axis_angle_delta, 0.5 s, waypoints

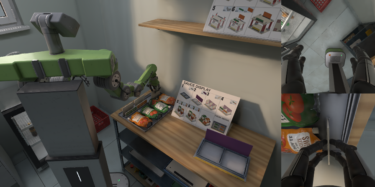R 611 -507 77, 16 -15 -97, 69 72 0, 2, tips 18 -8 147, 18 10 147, -18 10 147, -18 -8 147. L 612 172 186, 0 0 -100, 0 -100 0, 126, tips 18 74 147, 18 -74 147, -18 -74 147, -18 74 147. Base. Camera -743 -384 931, 84 1 -54, -2 -100 -5

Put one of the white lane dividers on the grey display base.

right position: -0.2 1.2 4.1; rotation: -0.39 0.06 0.92 1.1; gripper: 0.0; thumb: 0.0 2.5 -1.5; index: 0.0 -3.6 -2.3; middle: 0.0 -3.5 -2.3; ring: 0.0 3.4 -2.4
left position: 0.0 0.0 0.0; rotation: -0.66 -0.76 -0.02 0.1
base: 0.0 0.0 0.0
